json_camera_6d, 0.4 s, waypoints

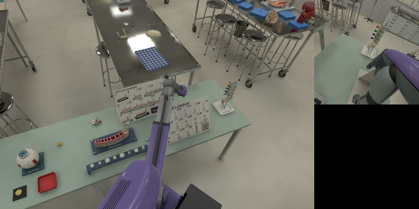R 157 -80 1471, -11 42 90, 96 -19 21, 42, tips 15 5 122, 16 89 122, 6 37 87, -9 31 78, -18 32 70. Base. Camera 1390, 3 -65 -76
{"arm": {"position": [0.157, -0.080, 1.471], "rotation": [-0.260, -0.888, 0.380, 0.959, -0.193, 0.206], "gripper": 0.042, "thumb": [0.015, 0.005, 0.122], "index": [0.016, 0.089, 0.122], "middle": [0.006, 0.037, 0.087], "ring": [-0.009, 0.031, 0.078], "little": [-0.018, 0.032, 0.070]}, "base": [0.000, 0.000, 0.000]}

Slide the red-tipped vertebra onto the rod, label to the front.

{"arm": {"position": [0.158, -0.080, 1.471], "rotation": [-0.260, -0.888, 0.380, 0.959, -0.192, 0.207], "gripper": 0.042, "thumb": [0.015, 0.005, 0.122], "index": [0.016, 0.089, 0.122], "middle": [0.006, 0.036, 0.087], "ring": [-0.009, 0.031, 0.078], "little": [-0.018, 0.032, 0.070]}, "base": [0.064, 0.080, 0.002]}
